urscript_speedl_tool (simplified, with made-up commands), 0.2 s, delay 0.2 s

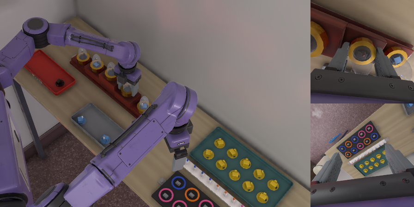R 80 907 534, 0 100 0, -34 0 94, 94. L -54 1247 1012, 0 100 0, 84 0 -54, 55. Base. Camera 1323, 4 80 60, 100 -5 0

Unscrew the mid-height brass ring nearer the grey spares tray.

right: speedl(in_tool([0.000, 0.000, 0.000, 0.00, 0.00, 0.00]), a=5)
right: rq_move(0)
left: speedl(in_tool([0.001, -0.001, -0.001, 0.00, 0.00, -2.07]), a=5)
left: rq_move(134)
set_base([0.000, 0.000, 0.00])
